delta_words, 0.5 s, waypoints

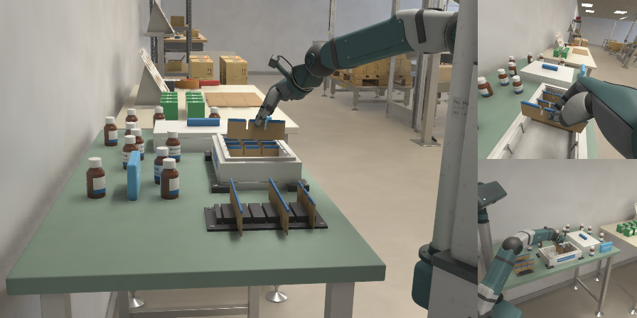R 52 253 1322, -56 83 1, -2 -3 100, 0, tips 15 39 124, 16 53 126, 6 45 64. Base. Camera 393, 0 26 97, 100 -2 0

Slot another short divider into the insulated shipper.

R left 1 near 1 tipaway 0t501506498i501493497m500500500 B493500496
